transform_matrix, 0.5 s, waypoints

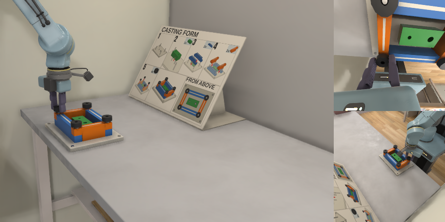R 411 121 71, 0 0 -100, 30 -95 0, 28. Camera 87 -837 390, 57 76 -31, 81 -59 4
matrix: 0.955 0.298 0.000 0.411 0.298 -0.955 0.002 0.121 0.001 -0.002 -1.000 0.071; gripper: 0.028

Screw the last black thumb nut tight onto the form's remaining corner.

matrix: 0.904 0.428 0.006 0.415 0.428 -0.904 0.000 0.120 0.006 0.002 -1.000 0.070; gripper: 0.037
